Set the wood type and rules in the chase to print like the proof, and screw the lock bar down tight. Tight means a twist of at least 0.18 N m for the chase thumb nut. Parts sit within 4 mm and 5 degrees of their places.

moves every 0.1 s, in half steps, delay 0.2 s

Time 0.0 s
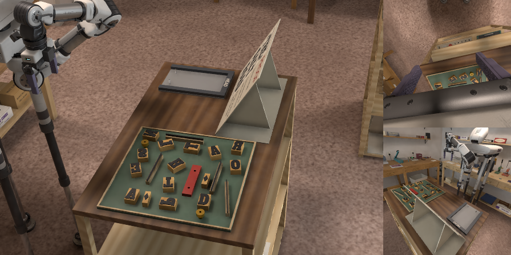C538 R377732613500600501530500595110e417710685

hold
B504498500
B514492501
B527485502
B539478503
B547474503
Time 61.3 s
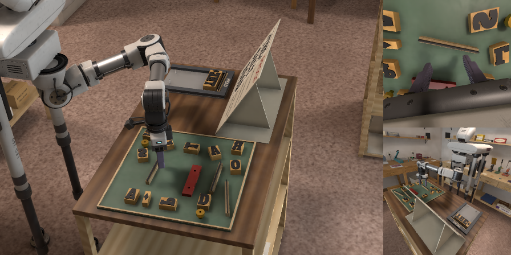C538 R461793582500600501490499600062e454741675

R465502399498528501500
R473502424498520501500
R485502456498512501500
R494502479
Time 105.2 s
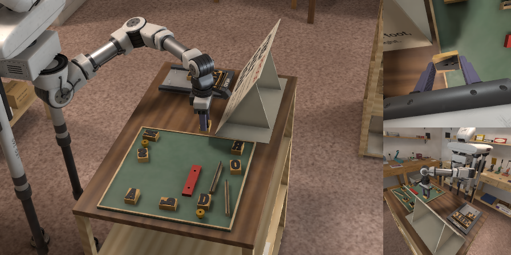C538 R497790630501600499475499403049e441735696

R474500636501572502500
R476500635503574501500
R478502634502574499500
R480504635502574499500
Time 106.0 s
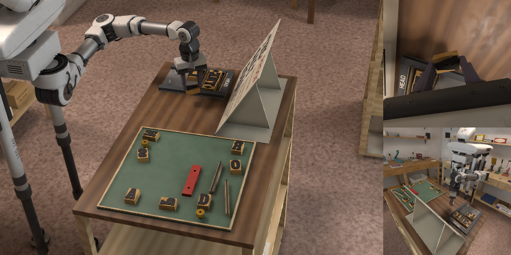C538 R487791688500600499403500477049e408745726

R496514600502554499500
R499512574503540501500
R500510545503524501500
R501506520502512499500
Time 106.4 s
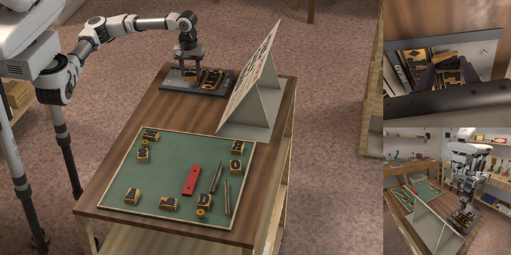C538 R485793710500600499401500517049e399749730

R501502506
R501500502500502500500
hold
hold
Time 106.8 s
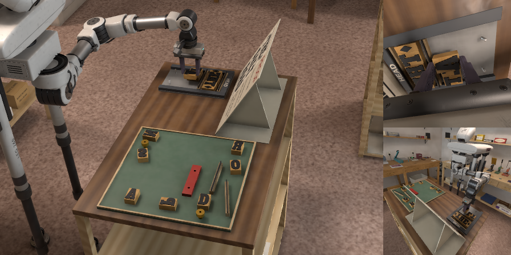C538 R485795716500600500404500529049e397750730

R499504498
R498510496
R501516497
R502520499
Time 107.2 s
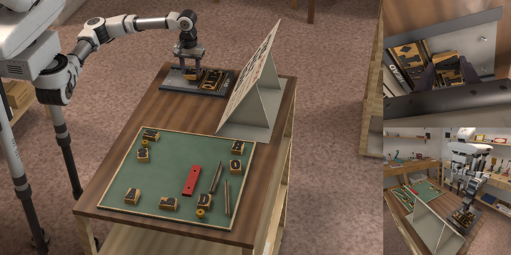C538 R485796716500600500404500529049e398750730

R500522500
R498520501
R501516502
R502514504
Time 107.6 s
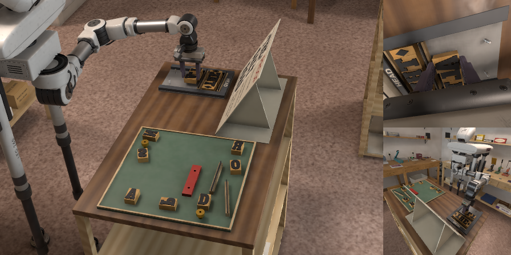C538 R485799716500600500404500529049e397752731

R502510504
R500506504
hold
R500502500
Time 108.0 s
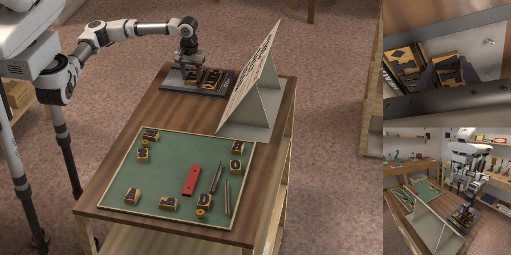C538 R486802716500600500404500529049e397754731

R500504500
hold
hold
R500500500
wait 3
R500500500500500500510
R500500500500500500505
hold
hold
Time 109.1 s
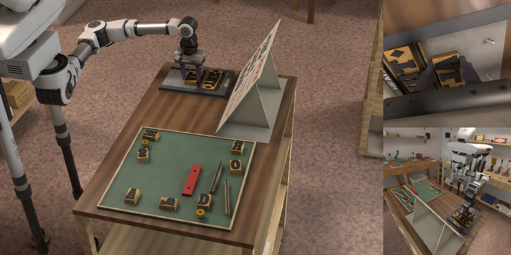C538 R485803717500600500404500529049e397754731

hold
hold
hold
hold
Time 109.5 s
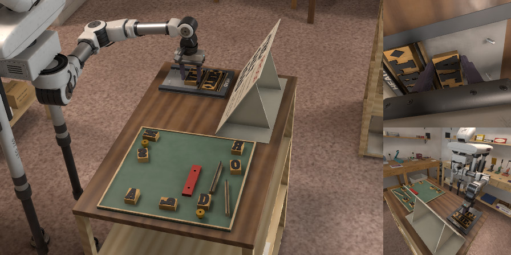C538 R485803717500600500404500529054e397754731

hold
R500492500
R499484498
R498472492500502500500
R493462481500506500508
R484462459500512500500
R476470434500520500500
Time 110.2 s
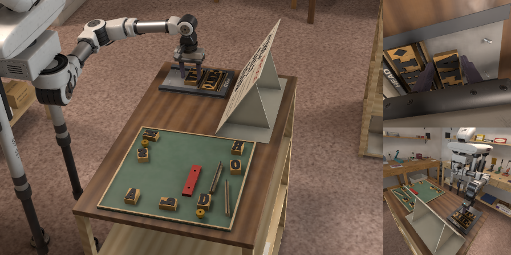C538 R485799716500600500404500530054e397752731

R467482407500528500500
R459494386500534500500
R454500377500538500500
R453502374498538501500
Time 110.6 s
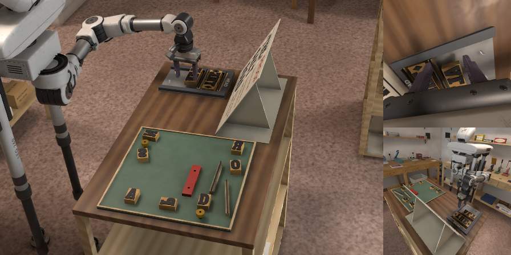C538 R480793702500600500410500543062e396749731

R454502373499538503500
R453502371499540503500
R453500371498540501500
R453500371498540501500
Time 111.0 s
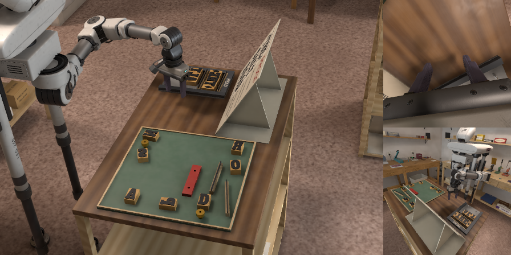C538 R471792676500600500425500566062e400748729

R453502371500538500500
R453502371500538500500
R453502371498538501500
R453502371498540501500
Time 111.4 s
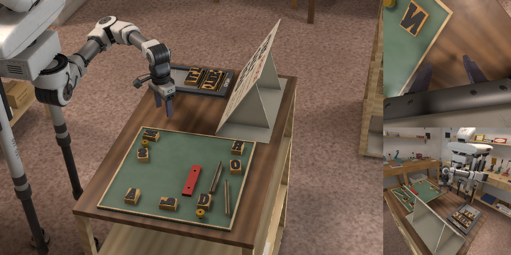C538 R461793648500600501448500585062e413746723

R455502375498538501500
R458502385498534501500
R467502407498528501500
R474502430498522501500
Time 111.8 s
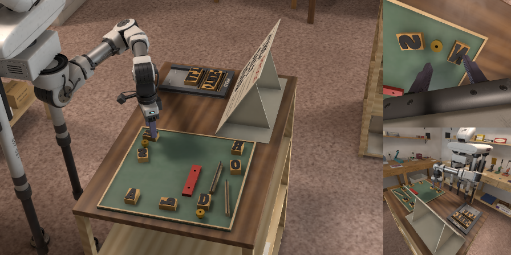C538 R451793621500600501474500597062e433743709

R486502458498512501500
R495502480500506500500
R499502494
R499500498
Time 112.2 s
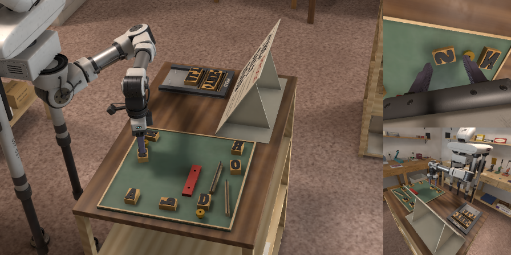C538 R445793606500600500490500599062e443741695

hold
hold
R500506500500500500494
R500512500
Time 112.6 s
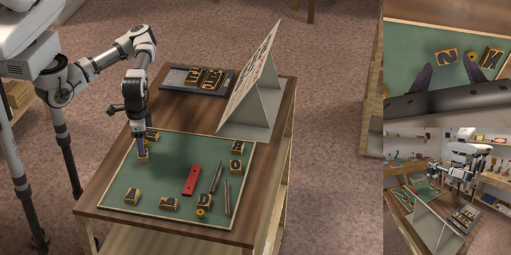C538 R445793605500600500491500600062e444741694

R502518499
R502522499
R500526500
R500526500
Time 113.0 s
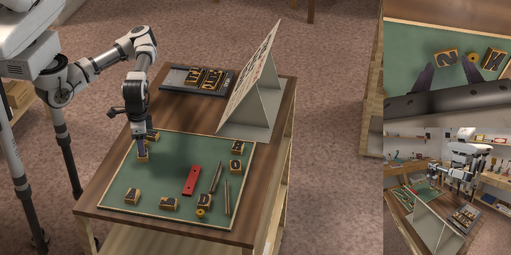C538 R445796605500600500491500600056e444742694

R500520500497498499500
R502514499
R501508502500500500500
R500502500
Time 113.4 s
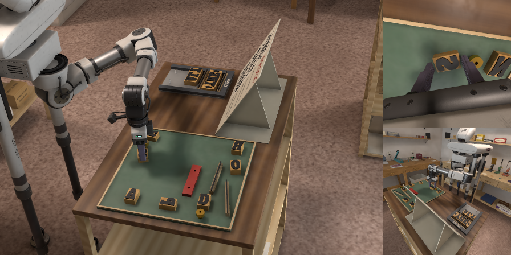C538 R445801605500600499490501600056e445745695

hold
R500500500500500500484
R500500500
hold
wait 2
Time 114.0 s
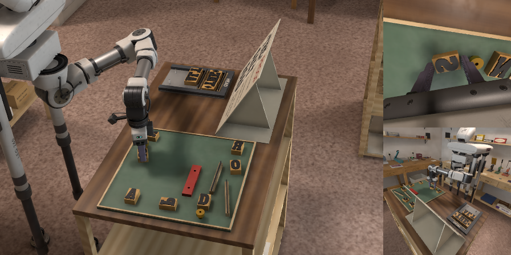C538 R445802605500600500491500600056e445745695

hold
hold
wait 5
R500490500
R500480500
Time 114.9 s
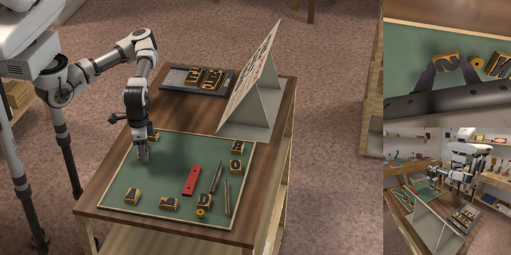C538 R445802605500600500490500600049e445745695

R501466502
R502458508500498500500
R508458525500492500500
R517464547500484500500
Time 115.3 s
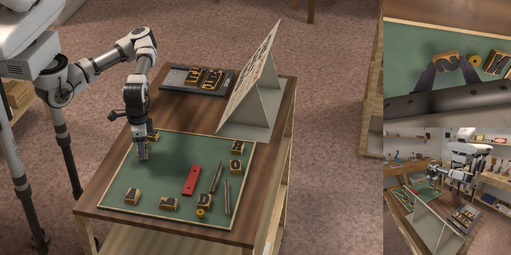C538 R445798605500600500490500600049e444743695

R530476579500474500500
R539488606501466502500
R547496626500458500500
R551500638502454499500
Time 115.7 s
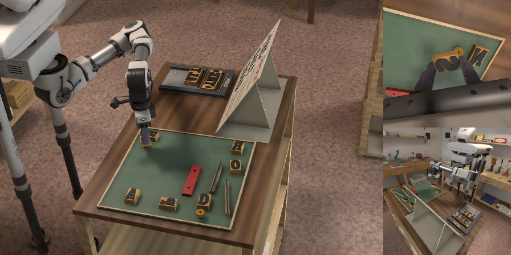C538 R449790615500600499479501598049e437741704

R552500644502454499500
R552500644501454502500
R554502643500454500500e409480541
R554502643502452499500e422470528
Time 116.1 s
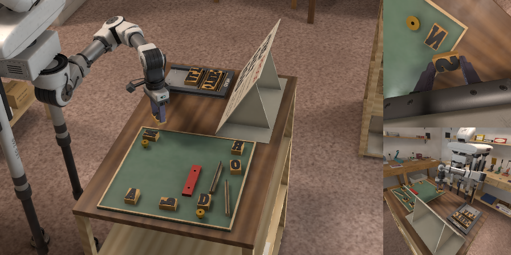C538 R459790643500600499449501586049e416745721

R552502644502452499500
R554508643502454499500
R554514639502456499500
R548514628502458499500
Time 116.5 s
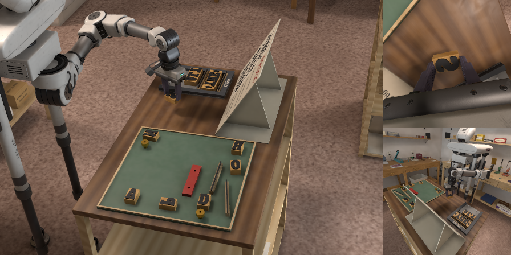C538 R470790674500600499422500563049e399743729

R539514606502464499500
R532514578502474499500
R521512546502484499500
R511508521
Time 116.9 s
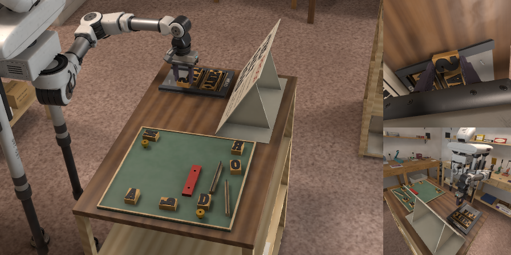C538 R480793702500600499407500536049e395745730

R505502506500498500500
hold
hold
hold
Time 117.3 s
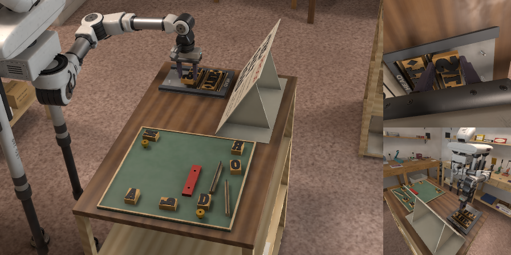C538 R483795708500600500404500529049e396746730

R500504500
R500510500501500497500
R500514500
R500514500
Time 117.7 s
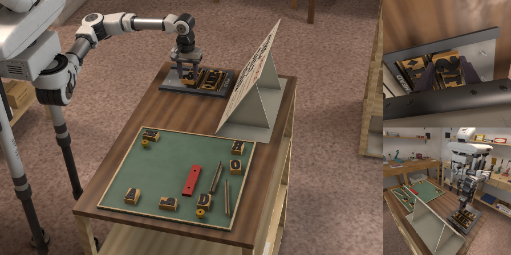C538 R483795708500600500404500529049e396746730

R500510500
R501508502
R502504504
R502504504
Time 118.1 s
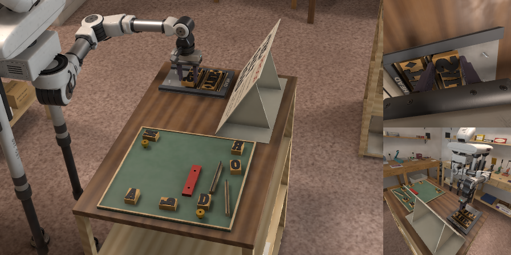C538 R483798708501600500404501529049e396747731

R501506502
R500508500
R500510500
R500514500
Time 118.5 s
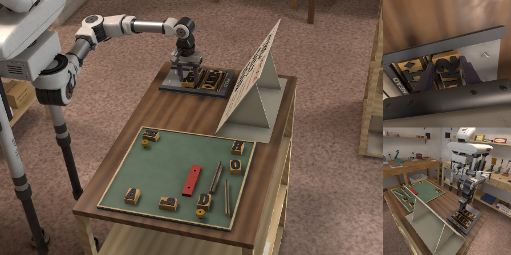C538 R483799709501600500404501529049e396748731

R500514500
R500512500
R500508500
R500506500
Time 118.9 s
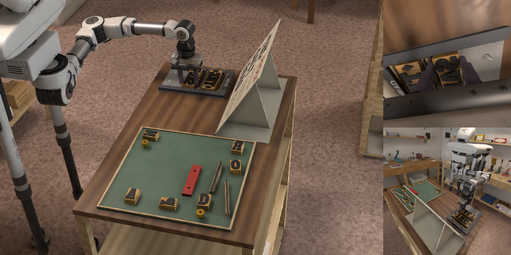C538 R483802709501600500404501529049e396749731

hold
hold
R500502500500500500510
R500502500500500500505
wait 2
R500500500
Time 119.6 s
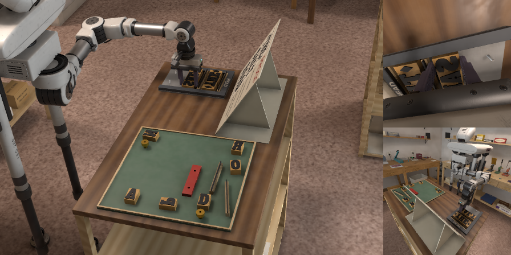C538 R483803709501600500404501529049e396749731

hold
hold
hold
hold
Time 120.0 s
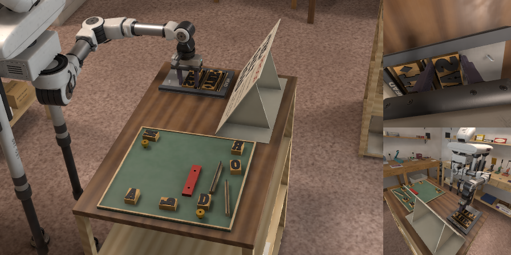C538 R483803709501600500404501529054e396750731

R500490500
R499480498
R500468491
R501462479500500500464
R502464454
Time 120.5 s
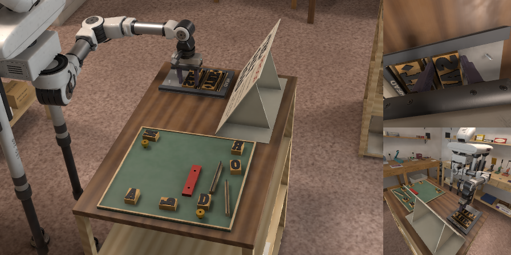C538 R483801709501600500404501529054e396749731

R504470427
R505482399501498502500
R506494378
R510500368
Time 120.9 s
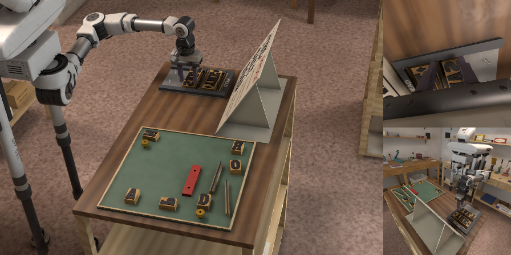C538 R484793699501600500404501529037e399744729

R512500364
R514500363497500499500
R514500363
R517500364498498501500
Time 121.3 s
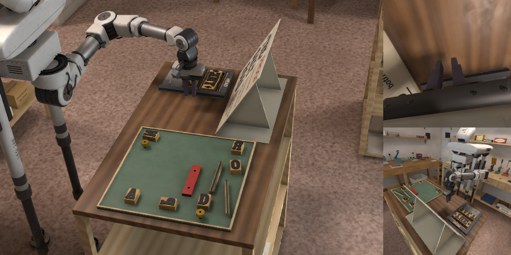C538 R486793672500600501404500528018e412741723

R521500364
R524500365
R524500365
R527498366
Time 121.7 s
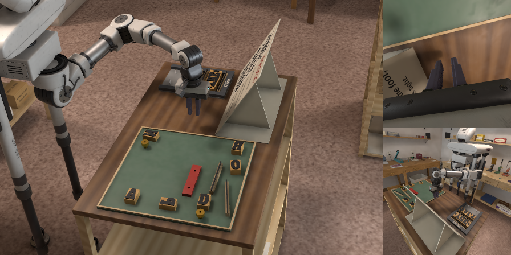C538 R490793642500600501404500527018e430739710

R529498365
R531500366
R533502369497498499500
R534502376
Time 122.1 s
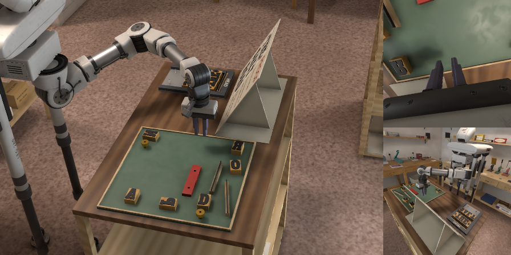C538 R496792613500600501404499527018e447738689

R533502383
R529502405
R523504430
R516502461
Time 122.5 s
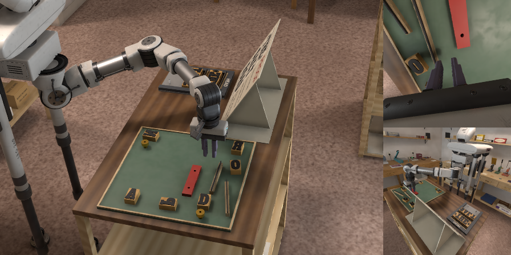C538 R503793586499600500404499526018e457739663

R508502480
hold
R502500499
hold
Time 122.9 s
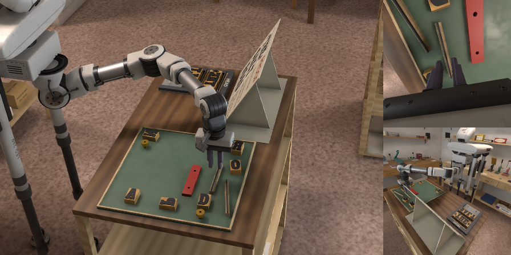C538 R506793576500600500404500526018e459740652

hold
R501506502
R501512502
R504518503
R504522503
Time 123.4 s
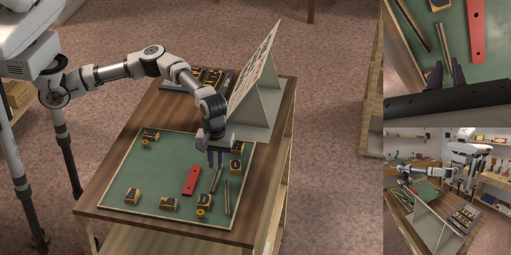C538 R506794576500600500404500526018e459740652

R501526502
R500526500
R502520499500502500500
R500514500
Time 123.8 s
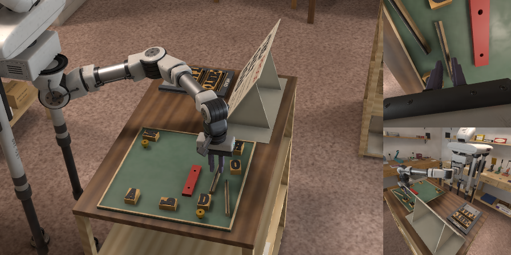C538 R507799576500600500404500526018e459742653

R500508500
hold
hold
R500498500500500500482
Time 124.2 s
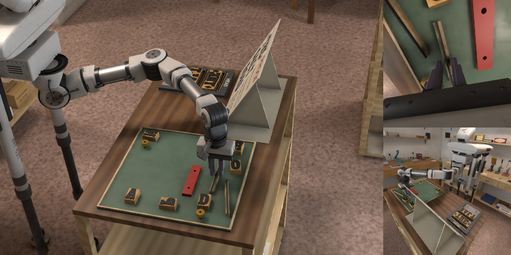C538 R507802576500600500404500527018e459744653

hold
hold
hold
hold
hold
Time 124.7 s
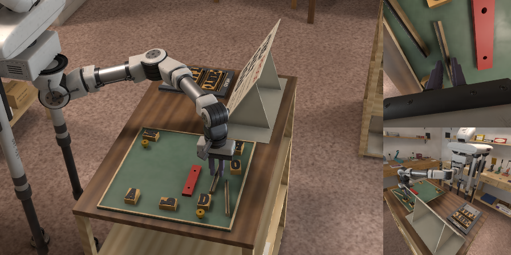C538 R507802576500600500404500527011e459744653

hold
hold
R500492500
R500480500
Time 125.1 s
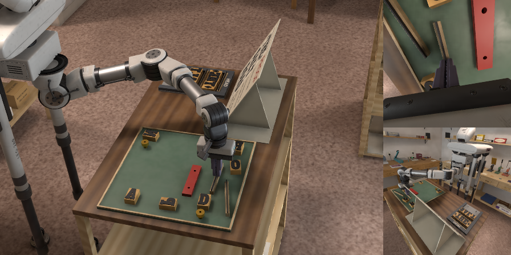C538 R507802576500600500404500527002e459744653

R499466503
R497458508
R496456524
R491462545
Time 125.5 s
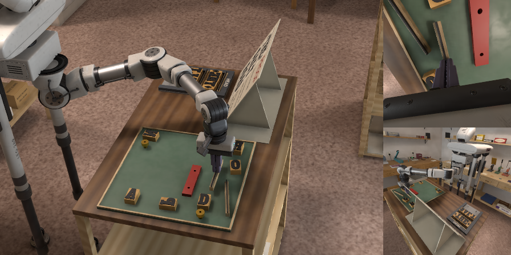C538 R507797577500600500404500527002e459742653

R485476577
R481488606
R477496628
R473500639
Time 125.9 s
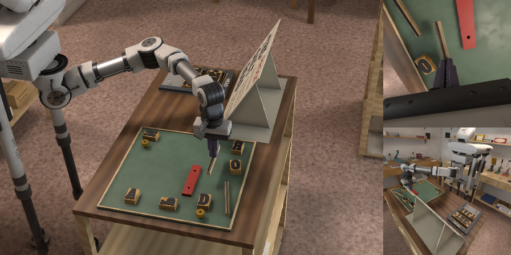C538 R504790589501600500404501527002e457737662

R473502643
R474502645e437508612
R472502646503502501500e430514606
R472502646e422512599
